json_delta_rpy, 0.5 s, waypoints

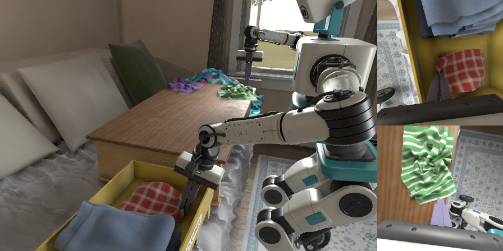R 357 -358 852, 0 0 -100, -100 -2 0, 0. L 407 460 651, 28 1 -96, 96 2 28, 3. Base. Camera 193 1060 1184, 30 -87 -39, -94 -33 2

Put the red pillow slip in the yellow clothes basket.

{"right": {"position": {"x": 0.5, "y": 0.6, "z": 0.2}, "rotation": {"roll": 0.0, "pitch": -0.2, "yaw": 0.0}}, "left": {"position": {"x": -9.1, "y": 0.8, "z": 1.5}, "rotation": {"roll": 0.0, "pitch": 1.3, "yaw": 0.1}, "grip": 0.10}}
